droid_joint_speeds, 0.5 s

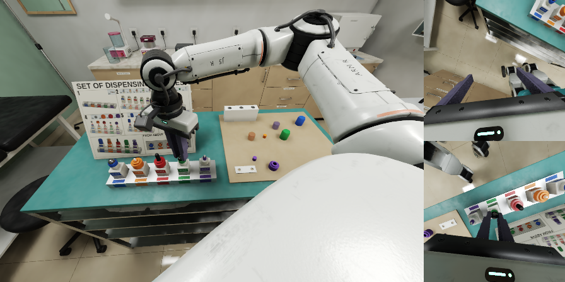R joints 108 35 -103 108 -77 83 131, 425 -133 122, 0 0 -100, 88 47 0, 19. L joints 122 71 -90 121 115 -110 55, 330 310 250, 0 0 -100, 0 -100 0, 128. Torso joints 371. Base. Head -36 46. Camera 135 -47 481, 56 -41 -72, -59 -81 0

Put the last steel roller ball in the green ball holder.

[-0.02, 0.00, -0.01, 0.00, -0.02, -0.01, 0.00, 0.75, 0.00, 0.00, 0.00, 0.00, 0.00, 0.00, 0.00, 0.00, 0.000, 0.000, 0.000, 0.000, 0.00, 0.00]
